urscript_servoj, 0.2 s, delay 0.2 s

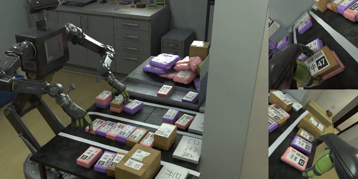R joints 82 70 -90 94 66 -45 33, 558 -396 187, 8 1 -100, 100 2 8, 84, tips 15 -2 124, 24 96 125, 6 96 125, -10 40 66, -21 39 60. L joints 42 41 -71 114 14 -76 72, 467 137 54, 7 1 -100, -100 -2 -7, 63, tips 15 -6 124, 23 -84 126, 6 -84 125, -10 -42 56, -22 -41 51. Torso joints 413. Base. Camera 1416 -1481 1073, -41 79 -45, 89 45 -2
servoj([1.4260, 1.2278, -1.5679, 1.6386, 1.1492, -0.7914, 0.5695]) # right
rq_move(33) # right
set_thumb([0.015, -0.002, 0.124]) # right
set_index([0.024, 0.096, 0.125]) # right
set_middle([0.006, 0.096, 0.125]) # right
set_ring([-0.010, 0.040, 0.066]) # right
set_little([-0.021, 0.039, 0.060]) # right
servoj([0.7387, 0.7081, -1.2306, 1.9815, 0.2401, -1.3314, 1.2572]) # left
rq_move(88) # left
set_thumb([0.015, -0.006, 0.124]) # left
set_index([0.023, -0.084, 0.126]) # left
set_middle([0.006, -0.084, 0.125]) # left
set_ring([-0.010, -0.042, 0.056]) # left
set_little([-0.022, -0.041, 0.051]) # left
set_torso([0.413])
set_base([0.000, 0.000, 0.0000])

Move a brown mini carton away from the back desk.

servoj([1.4264, 1.2300, -1.5676, 1.6419, 1.1484, -0.7918, 0.5705]) # right
rq_move(32) # right
set_index([0.024, 0.096, 0.126]) # right
set_middle([0.006, 0.097, 0.125]) # right
set_little([-0.021, 0.039, 0.059]) # right
servoj([0.7574, 0.7218, -1.2104, 2.0436, 0.2678, -1.3888, 1.2487]) # left
rq_move(32) # left
set_thumb([0.015, 0.005, 0.124]) # left
set_index([0.023, -0.096, 0.125]) # left
set_middle([0.006, -0.096, 0.125]) # left
set_ring([-0.010, -0.041, 0.060]) # left
set_little([-0.021, -0.040, 0.054]) # left
set_base([0.000, 0.000, -0.0002])
